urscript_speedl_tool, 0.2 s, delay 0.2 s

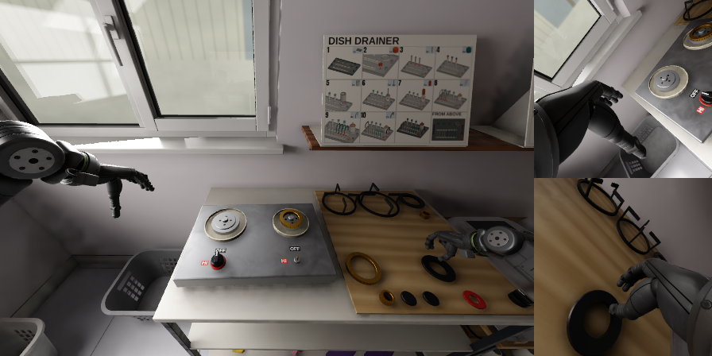R 570 545 357, 0 100 -1, -3 1 100, 31, tips 12 18 105, 20 61 106, 5 61 106, -8 34 55, -18 32 50. L -327 290 333, 0 100 0, -23 0 -97, 81, tips 13 10 103, 18 -89 104, 3 -90 105, -11 -90 102, -24 -88 86. Base. Camera 1376, 0 56 83, 100 0 0

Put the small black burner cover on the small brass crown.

speedl(in_tool([0.009, 0.006, 0.093, 0.00, 0.00, 0.00]), a=5) # right
rq_move(159) # right
set_thumb([0.000, 0.000, 0.000]) # right
set_index([0.000, 0.000, 0.000]) # right
set_middle([0.000, 0.000, 0.000]) # right
set_ring([0.000, 0.000, 0.000]) # right
set_little([0.000, 0.000, 0.000]) # right
speedl(in_tool([0.000, 0.000, 0.000, 0.00, 0.00, 0.00]), a=5) # left
rq_move(0) # left
set_thumb([0.000, 0.000, 0.000]) # left
set_index([0.000, 0.000, 0.000]) # left
set_middle([0.000, 0.000, 0.000]) # left
set_ring([0.000, 0.000, 0.000]) # left
set_little([0.000, 0.000, 0.000]) # left
set_base([0.000, 0.000, 0.00])
